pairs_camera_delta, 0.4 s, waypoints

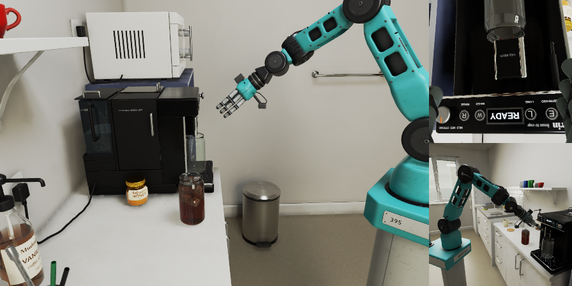R 38 -130 1090, -75 58 32, -13 34 -93, 102, tips 0 -59 122, 19 57 124, 0 58 123, -19 58 124. Camera 533, -1 -94 -33

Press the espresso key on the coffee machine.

position x=-1 y=-5 z=-1 rotation rx=+0.0 ry=+0.0 rz=+0.1 grip=+1 thumb thumb_x=+0 thumb_y=+0 thumb_z=+0 index index_x=+0 index_y=+0 index_z=+0 middle middle_x=+0 middle_y=+0 middle_z=+0 ring ring_x=+0 ring_y=+0 ring_z=+0
